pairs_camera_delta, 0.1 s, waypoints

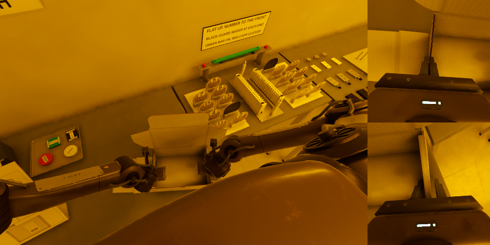R 105 203 772, -1 33 94, 100 -5 3, 30. L -126 208 770, -2 16 99, 100 -6 3, 2. Base. Camera 787, 0 -55 -83

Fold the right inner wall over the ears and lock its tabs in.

R: position x=-3 y=+0 z=+0 rotation rx=-0.3 ry=+0.2 rz=+0.2 | L: position x=-4 y=+1 z=+2 rotation rx=+0.9 ry=+0.0 rz=+0.1 grip=-2 | base forward=-9 left=-22 turn_left=+3.4
